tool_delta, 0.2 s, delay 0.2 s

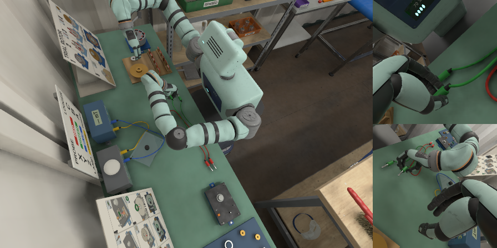R -173 656 680, 0 100 0, 43 0 -90, 23, tips 13 22 104, 18 57 105, 3 57 105. L 3 810 549, 0 100 0, -85 0 -53, 9, tips 12 -29 104, 18 -50 105, 3 -51 105. Base. Camera 859, 9 90 43, 99 -10 0

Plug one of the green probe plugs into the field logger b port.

R500501500500500500501t501500500i500500500m500500500 L482584472500501436491t501485495i499509497m500504499 B500500500
